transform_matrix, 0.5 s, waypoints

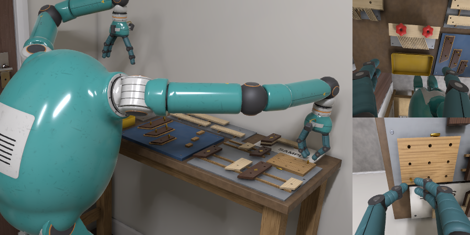R 536 -603 36, -1 7 -100, 1 100 7, 12, tips 0 -16 146, 12 14 147, -12 14 146. L 439 198 237, 0 0 -100, 0 -100 0, 126, tips 0 75 145, 12 -74 147, -12 -74 147. Base. Camera -848 -1065 640, 75 56 -34, 61 -79 5
right matrix: -1.000 0.014 -0.014 0.536 0.013 0.998 0.065 -0.603 0.015 0.065 -0.998 0.036; gripper: 0.012; thumb: 0.000 -0.016 0.146; index: 0.012 0.014 0.147; middle: -0.012 0.014 0.146
left matrix: 1.000 -0.001 0.000 0.439 -0.001 -1.000 0.004 0.198 0.000 -0.004 -1.000 0.237; gripper: 0.126; thumb: 0.000 0.075 0.145; index: 0.012 -0.074 0.147; middle: -0.012 -0.074 0.147
base: 0.000 0.000 0.000

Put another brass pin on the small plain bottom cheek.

right matrix: -1.000 0.014 -0.015 0.536 0.013 0.998 0.065 -0.603 0.016 0.065 -0.998 0.021
